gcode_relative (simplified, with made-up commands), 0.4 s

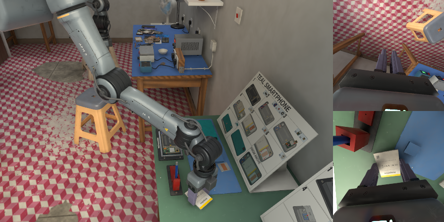R 87 -730 15, 0 1 -100, 96 -27 0, 58. L 455 70 167, -1 0 -100, 62 79 -1, 15. Base. Camera -405 -906 721, 68 44 -58, 56 -83 3

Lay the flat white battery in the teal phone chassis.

T1 G91 G1 X18.4 Y10.9 Z24.6 A0.0 B-0.1 C-2.5 S56.1
